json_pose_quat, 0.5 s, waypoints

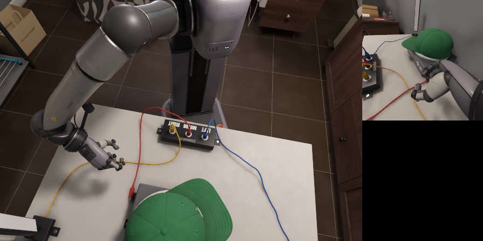R 399 -354 117, -22 56 -79, 96 29 -6, 15, tips 14 20 90, 14 59 91, 6 37 63, -8 34 55. Base. Camera 652 -241 755, -45 10 -89, 19 98 2
{"arm": {"position": [0.399, -0.354, 0.117], "rotation": [0.275, -0.572, -0.754, -0.166], "gripper": 0.015, "thumb": [0.014, 0.020, 0.090], "index": [0.014, 0.059, 0.091], "middle": [0.006, 0.037, 0.063], "ring": [-0.008, 0.034, 0.055]}, "base": [0.000, 0.000, 0.000]}

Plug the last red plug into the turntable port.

{"arm": {"position": [0.400, -0.380, 0.116], "rotation": [0.247, -0.602, -0.739, -0.176], "thumb": [0.014, 0.019, 0.090], "ring": [-0.008, 0.034, 0.056]}}
